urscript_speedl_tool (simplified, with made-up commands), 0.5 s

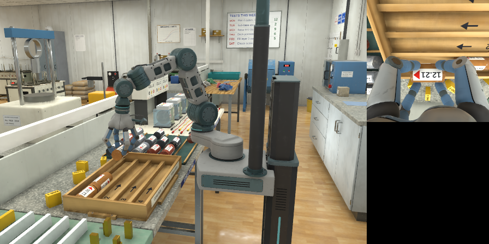R -271 415 1228, -10 99 3, -85 -7 -52, 55, tips 0 -36 156, 37 0 157, 0 38 157, -38 0 157. Base. Camera 537, 0 24 97, 100 1 0

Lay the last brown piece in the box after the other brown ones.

speedl(in_tool([0.052, 0.076, 0.038, 0.00, -0.02, -0.02]), a=5)
rq_move(191)
set_thumb([0.000, 0.000, 0.000])
set_index([0.000, 0.000, 0.000])
set_middle([0.000, 0.000, 0.000])
set_ring([0.000, 0.000, 0.000])
set_base([0.000, 0.000, 0.000])
